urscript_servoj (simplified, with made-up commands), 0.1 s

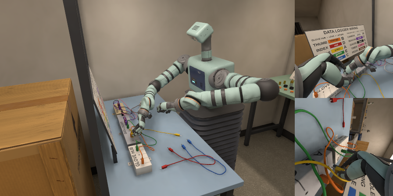R joints 70 8 -59 68 40 -47 -15, 595 162 910, 76 0 -65, 0 100 0, 1, tips 13 31 105, 13 50 105, 6 38 52. L joints 38 103 -38 124 136 -23 11, 442 243 1058, 0 -64 -77, -95 25 -21, 17, tips 13 -19 104, 12 -60 105, 5 -36 63. Torso joints 247. Base. Camera 771 1085 1535, -26 -88 -40, -95 30 -5
right: servoj([1.2247, 0.1333, -1.0323, 1.1887, 0.6939, -0.8163, -0.2566])
right: rq_move(252)
right: set_thumb([0.013, 0.031, 0.105])
right: set_index([0.013, 0.050, 0.105])
right: set_middle([0.006, 0.038, 0.052])
left: servoj([0.6716, 1.7960, -0.6613, 2.1649, 2.3821, -0.3947, 0.1927])
left: rq_move(202)
left: set_thumb([0.013, -0.019, 0.104])
left: set_index([0.012, -0.060, 0.105])
left: set_middle([0.005, -0.036, 0.063])
set_torso([0.247])
set_base([0.000, 0.000, 0.0000])

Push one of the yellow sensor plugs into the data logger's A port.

right: servoj([1.1916, 0.1396, -1.0290, 1.2177, 0.6229, -0.7972, -0.2373])
right: rq_move(255)
right: set_thumb([0.014, 0.040, 0.102])
right: set_index([0.015, 0.041, 0.102])
left: set_thumb([0.014, -0.018, 0.104])
left: set_middle([0.005, -0.036, 0.062])
set_base([0.000, 0.000, -0.0001])
